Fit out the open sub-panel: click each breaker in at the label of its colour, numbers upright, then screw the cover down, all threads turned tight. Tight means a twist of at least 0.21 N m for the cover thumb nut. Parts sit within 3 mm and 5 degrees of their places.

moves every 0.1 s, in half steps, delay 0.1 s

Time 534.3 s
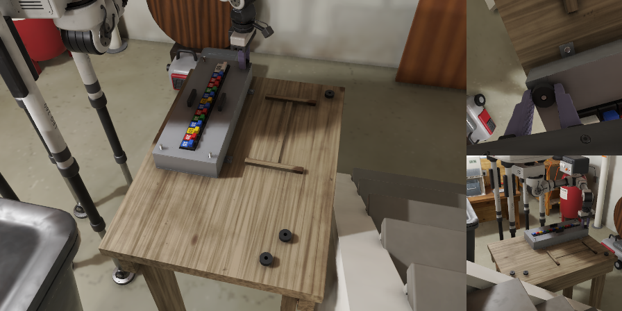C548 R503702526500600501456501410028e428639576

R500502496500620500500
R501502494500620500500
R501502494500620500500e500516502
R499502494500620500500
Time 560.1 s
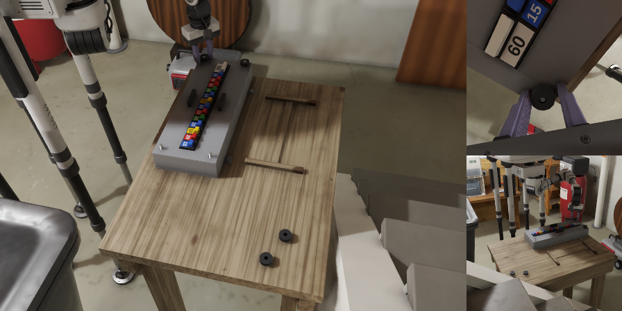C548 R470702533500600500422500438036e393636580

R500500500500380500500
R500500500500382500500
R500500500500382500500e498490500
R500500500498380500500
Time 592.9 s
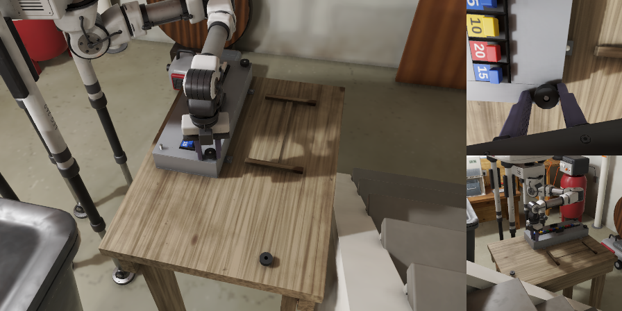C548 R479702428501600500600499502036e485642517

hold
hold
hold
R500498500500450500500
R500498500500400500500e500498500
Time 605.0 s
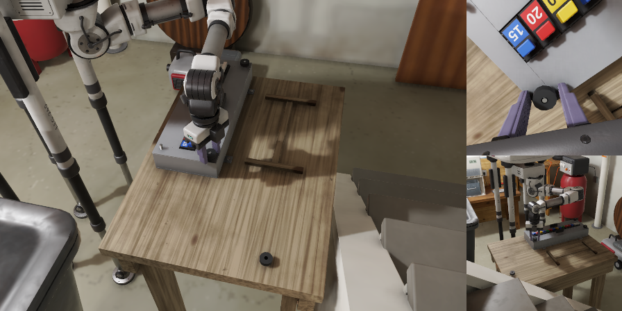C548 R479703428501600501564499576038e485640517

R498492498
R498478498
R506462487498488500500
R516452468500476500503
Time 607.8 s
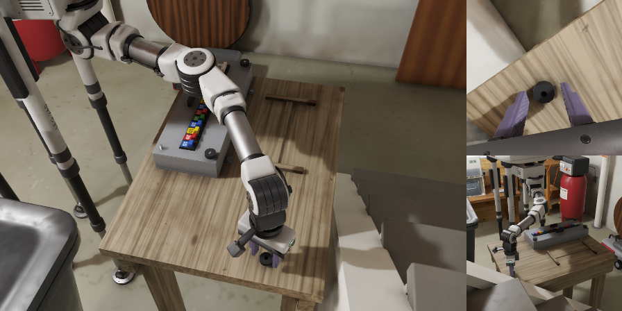C548 R512716361500600500417500556045e476649443

hold
hold
hold
hold
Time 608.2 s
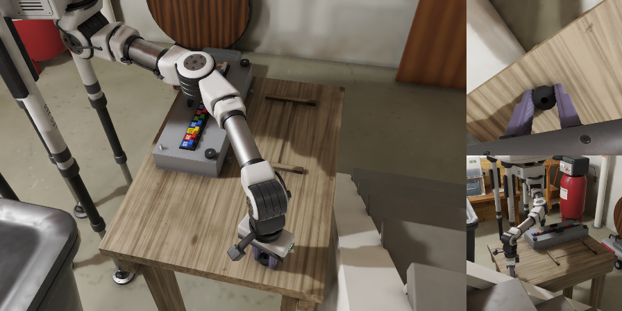C548 R512719361500600500417500556028e476650443

hold
R500490500
R500474500
R500442500
R498416502500498500500
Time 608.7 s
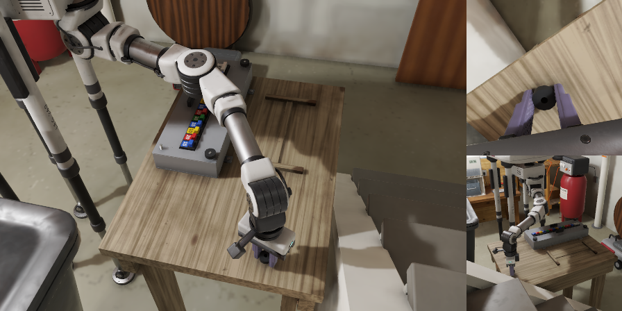C548 R512713361500600500417500556028e476647444

R491402511502488500500
R479404526502472500500
R456438547500446502500
R440478570500422502500
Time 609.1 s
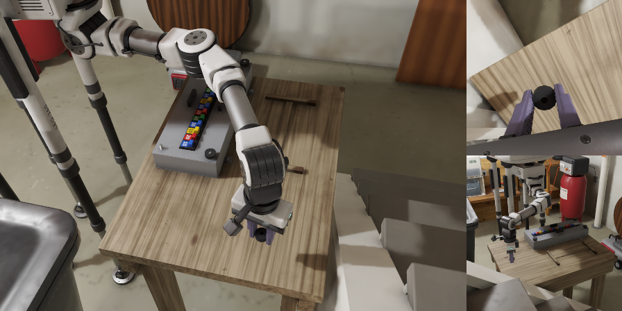C548 R508695365501600501410501543028e478638448

R428498582500408502500
R424502586500402502500
R421502588500400502500
R421502588500400502500
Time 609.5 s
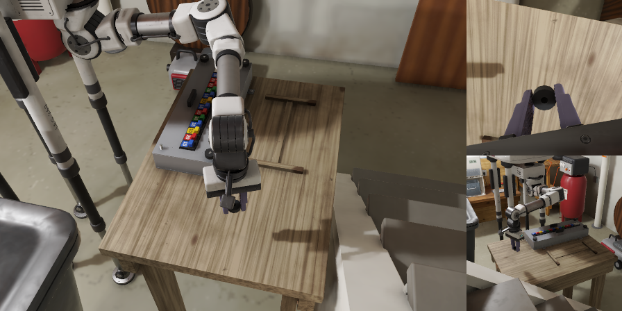C548 R491694385501600500406501466028e486629475

R421502588500400502500
R421502588500400502500
R421500588502400502500e493472576
R421500588502400502500e496492572
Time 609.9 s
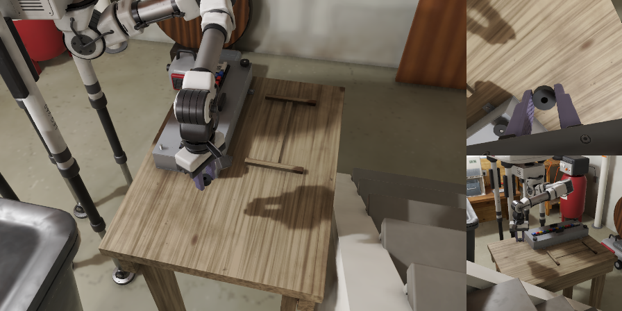C548 R476694402501600500446501416028e486622488

R421502588500400502500e492490574
R421502588500400502500e492502572
R424500584500404502500e488498567
R429500578500408502500e481482560
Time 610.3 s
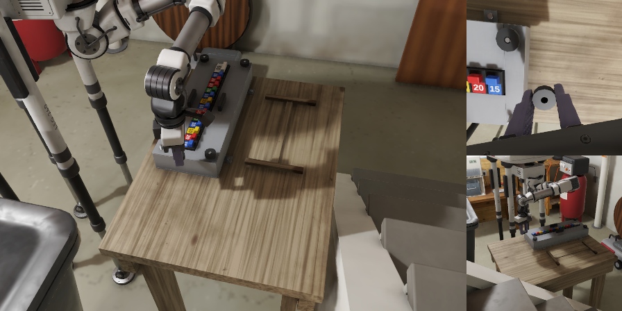C548 R459694421501600500517500401028e484620504

R438500567502422502500e486496549
R449500555502438502500e493514540
R470508535500458500500e497512524
R484514516500478500500
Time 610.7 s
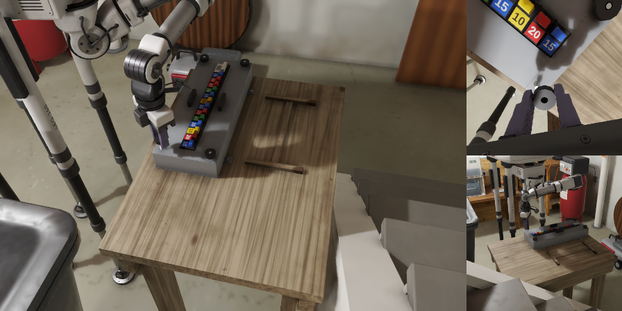C548 R447694435501600500565500424028e481620516

R493512505
hold
R500500500500500500500
hold
R500500500
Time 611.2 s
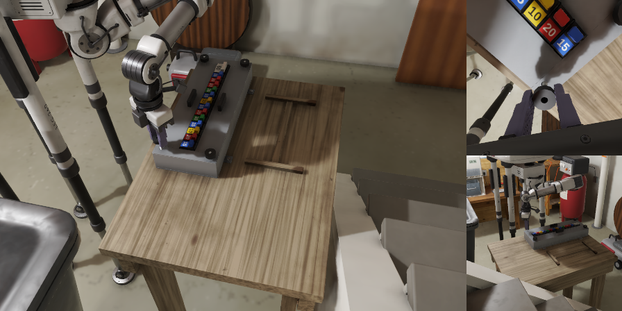C548 R446696436501600501569500428028e481620517

R502506500500496500500
R502512500500492500500
R502516500500492500500
R502516500500494500500
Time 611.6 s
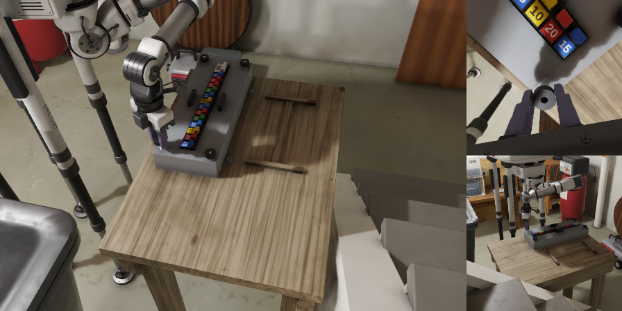C548 R446698436501600501572500431028e481620517

R502514500
R500512502
R500508500
hold
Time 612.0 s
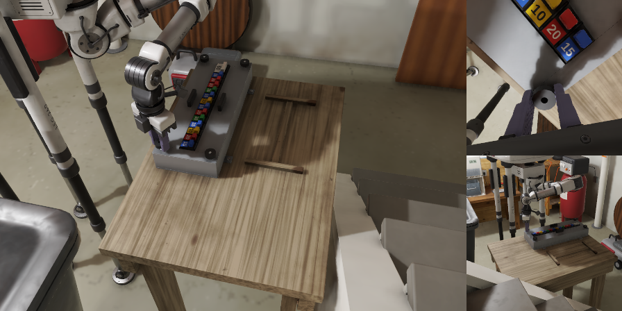C548 R446701436501600501573500432028e482621516

R500500500
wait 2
R500502500
R500508500
R498510500
R496510500500504500500
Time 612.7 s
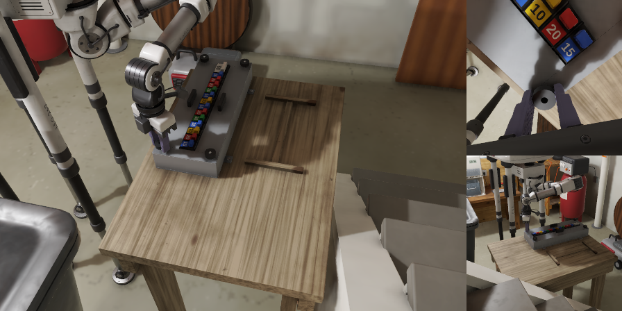C548 R447701436501600501573500432028e482622516

R498512500500540500500
R498510500500586502500
R498508498500612502500
R498508498500620500500e508532497
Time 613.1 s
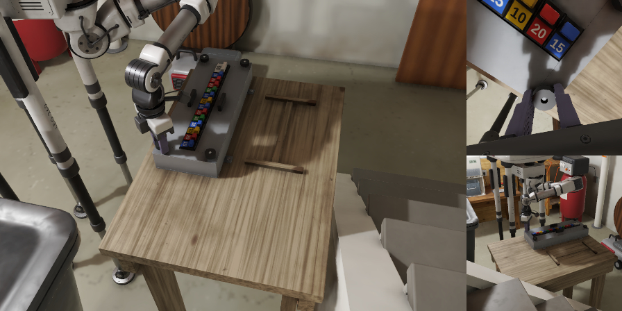C548 R446702436501600500539500408027e483625516

R496508498500620500500
R496508498502620502500
R496508498502622502500
R496508498500622502500
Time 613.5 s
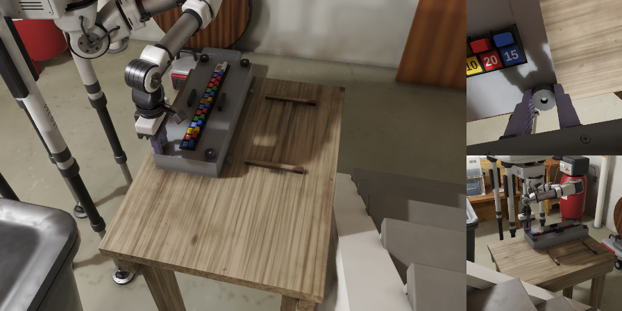C548 R446702436501600501464501407027e484628516

R496508498500620502500
R494508497500620502500
R494508497500622502500e506530501
R494508497500622502500
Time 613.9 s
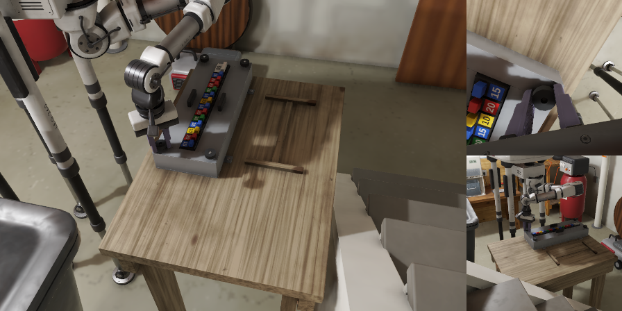C548 R446702436501600501405502470027e484632516

R494508497502620502500
R492508499502620502500
R492508499500622502500
R492508499500622504500
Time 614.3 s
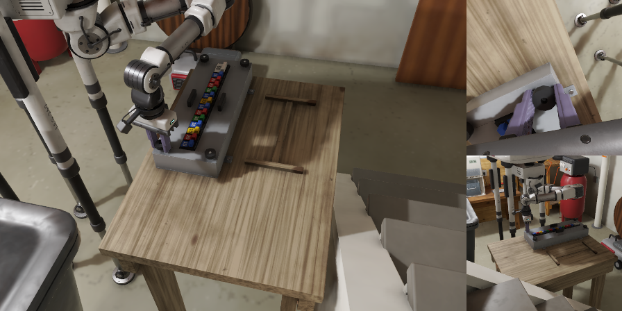C548 R446702436502600501417501555027e485636516

R492508499502622504500
R492508501502620502500
R494508501502620502500e504526500
R494508501502622502500
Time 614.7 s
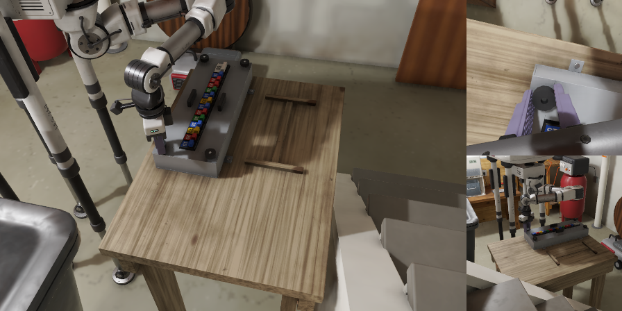C548 R446702436502600500502500600027e485640517

R494508501502622502500
R494508501502622502500
R494508501502620502500
R496508502502620502500
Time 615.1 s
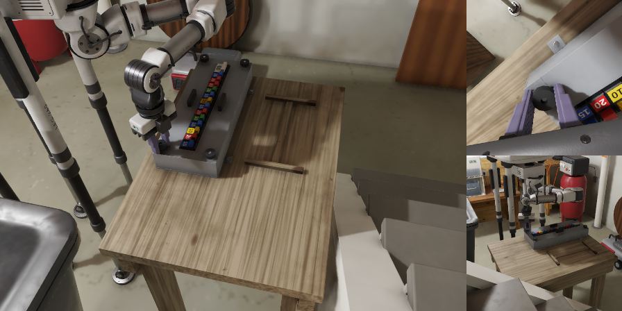C548 R446702436502600500580499561027e486642517

R496508502502622502500
R496508502502618502510
R496508502502586502509
R496508502502548502500
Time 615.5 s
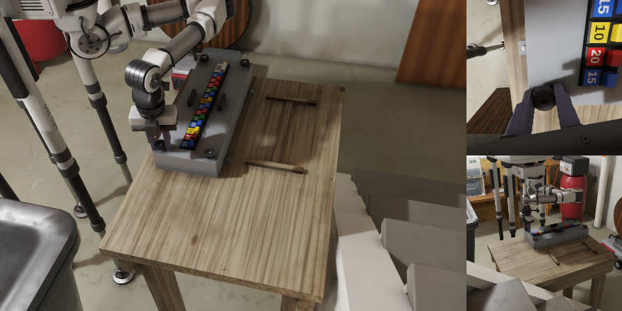C548 R446702436501600500598499480027e486644517

R496508502502520502500e500510496
Re500510496
R500504500500502500500
hold
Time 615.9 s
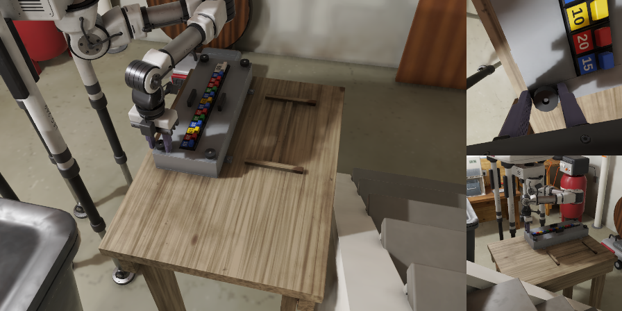C548 R446703436501600500594500467036e486645517

hold
hold
R498500498500450500500
R498496498500400500500
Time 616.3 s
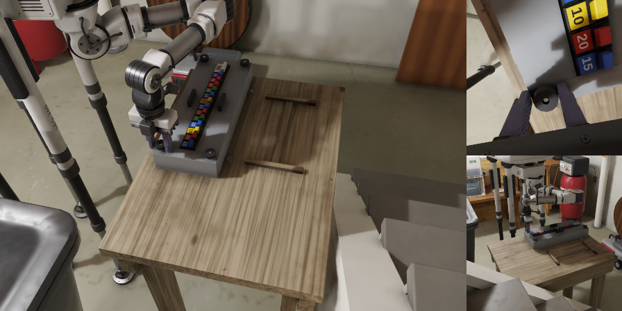C548 R446703436500600500598500481036e486645517

R498494500502384500500
R500496500500382500500e498490496
R500500498500380500500
R500502500500380500500
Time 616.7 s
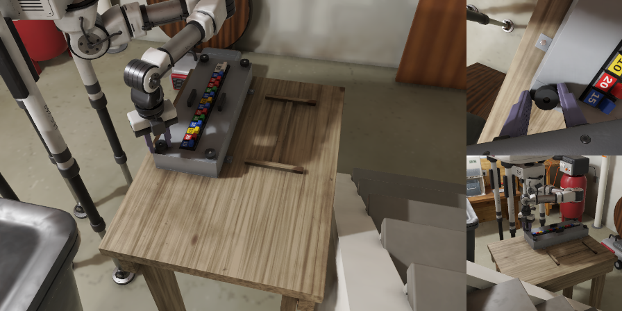C548 R446702436500600501577499564036e486642516

R500500500500382500500
R500500500500382500500
R500500500500382500500
R500500500500382500500e498488500
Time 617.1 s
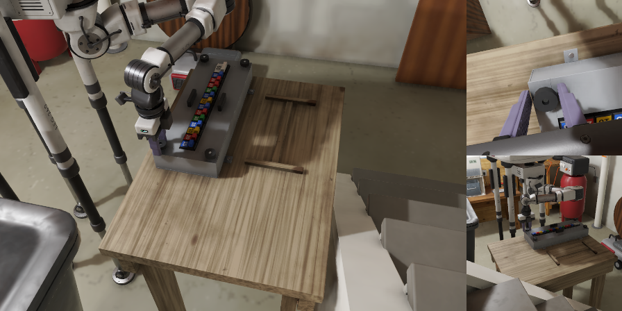C548 R446702436500600500499500600036e485638517

R500500500500380500500
R500500500500380500500
R500500500500382500500
R500500500500382498500e498484498
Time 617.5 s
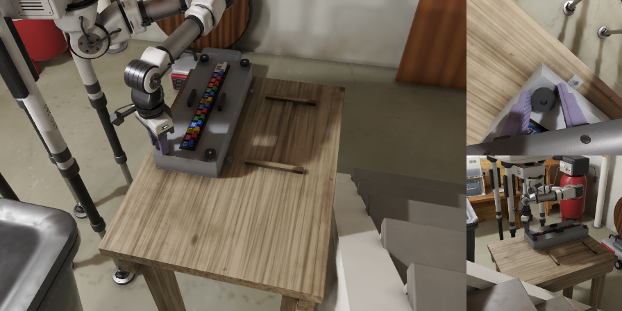C548 R446702436500600501421500562036e485634516

R500500500500382500500
R500500500500382500500
R502500500500380500500
R500500500500380500500
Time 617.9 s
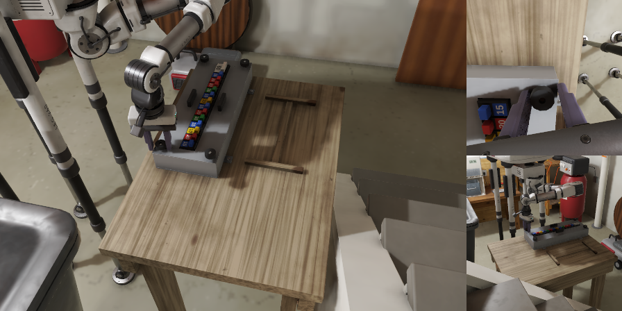C548 R446702436500600501401500489036e484631516

R500500500500382500500e496482500
R500500500500382498500
R500500500500382498500
R500500500500382500487
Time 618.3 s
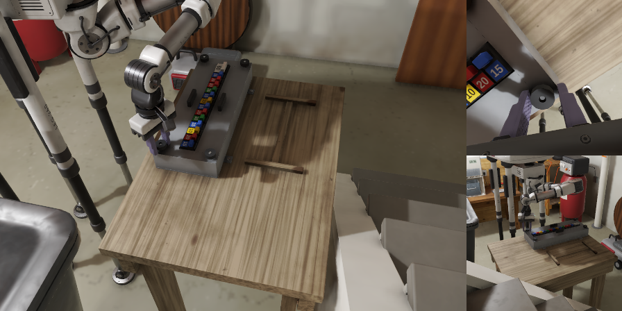C548 R446702436501600501447501416036e483627516

R500500500500380500500e496484500
R500500500500396500500
R500500500500480500500
R500500500500570500500
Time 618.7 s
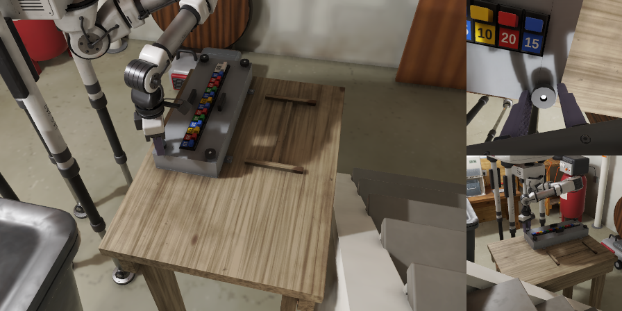C548 R446702436500600501519501402030e482622515

R500500500500612500500
R500500498500620500500
R500500498500622500500
R500500498500622500500
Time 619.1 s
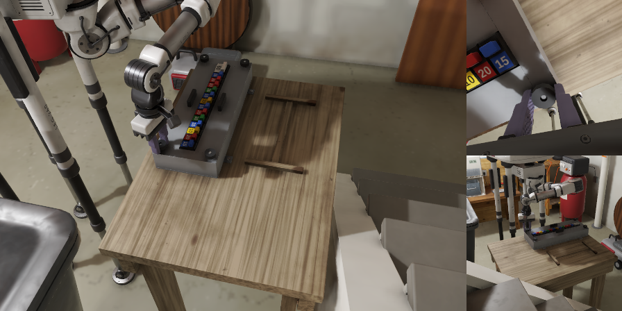C548 R446702437501600501433501425029e483627516

R498500496500620502500
R498500496500620502500
R496500496500622502500
R496500496500622502500
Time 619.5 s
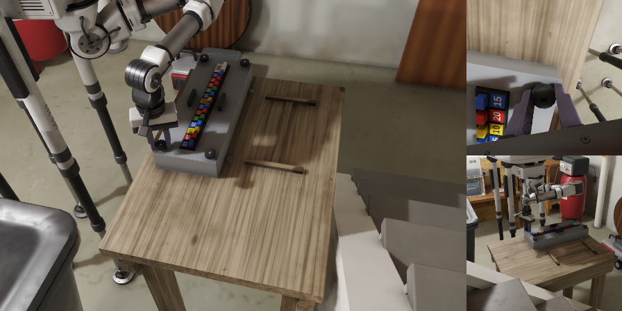C548 R446702437501600501400501505029e484631517

R494500495500622502500
R494500495500620502500e506530499
R493500495500620504500
R493500495500622504500
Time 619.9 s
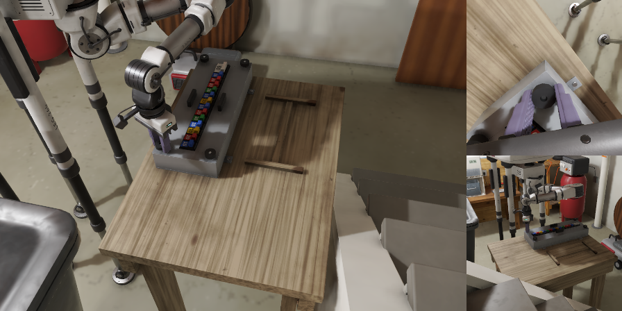C548 R447702437502600501433500574029e485634517

R492500497500622504500
R490500497500622504500
R490500499500622502500
R490500499502622502500
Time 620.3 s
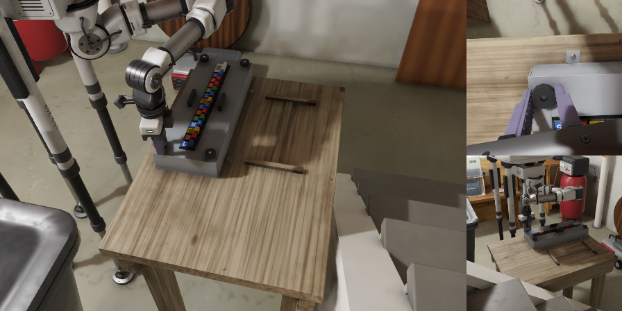C548 R447702436501600500517499599029e485639517

R490500501502620502500
R492502501502620502500
R492502501502622502500
R492502503502622502510
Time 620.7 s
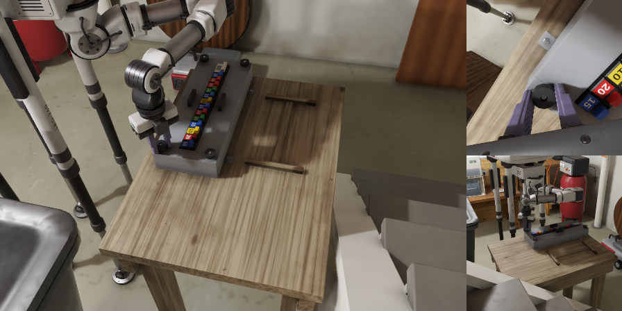C548 R447702436501600500587499548029e486641517

R494502503502622502507
R494502503502614502500
R494500503502570502500
R496500504502526500500
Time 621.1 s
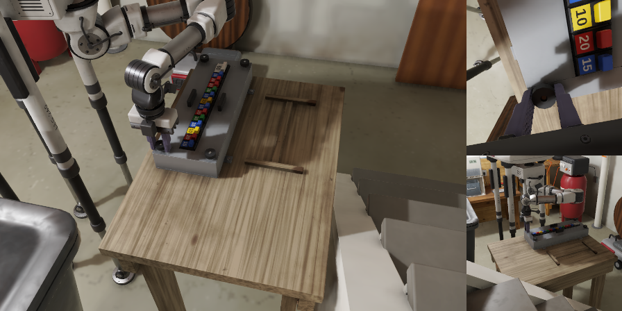C548 R446702436501600500595499468033e486644517

hold
hold
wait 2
R500500500500450500500e500506498
R500500500500400500500
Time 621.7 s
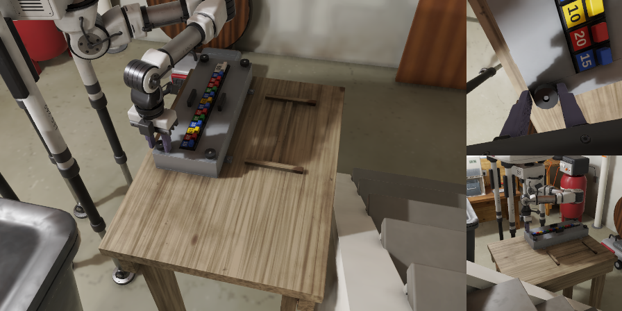C548 R446702436501600501593499463036e486644516

R500500500500382500500
R500500500500380500500
R500500500500380500500
R500502500500382500500
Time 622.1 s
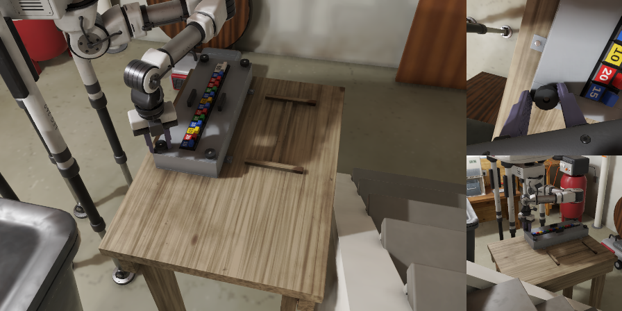C548 R446702436501600501591499542036e486643516

R500500500500382500500
R500500500500380500500
R500500500500380500500e498492500
R500500500500380500500
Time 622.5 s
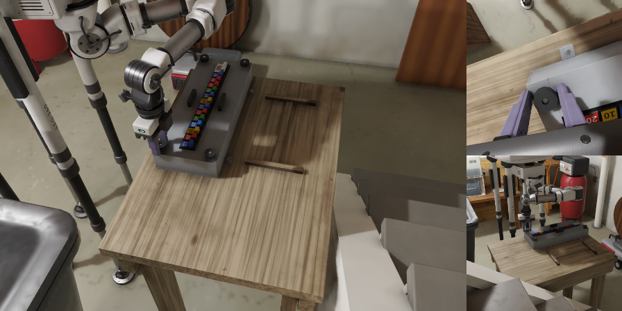C548 R446702436500600501513499599036e485639516

R500500500500380498500
R500500500500380498500
R500500498500382500500
R500500500500382500500e498488500
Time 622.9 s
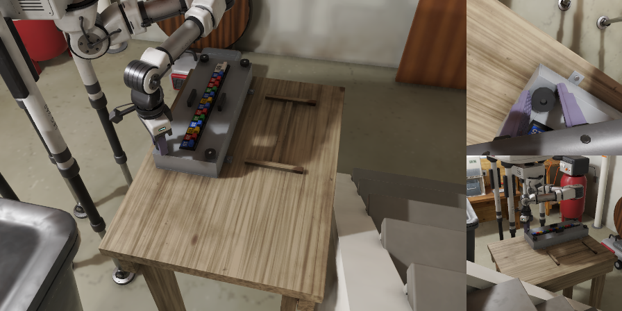C548 R446702436501600501439500579036e485636516

R500500500500380500500
R500500500498380500500
R500500500500380498500
R500500500500382498500
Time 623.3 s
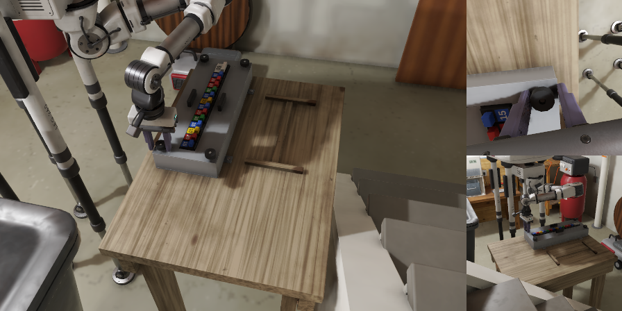C548 R446702436500600501400500501036e484632516

R500500500500382500500e496484500
R500500500500380500500
R500498500500380500500
R500498500500380500488
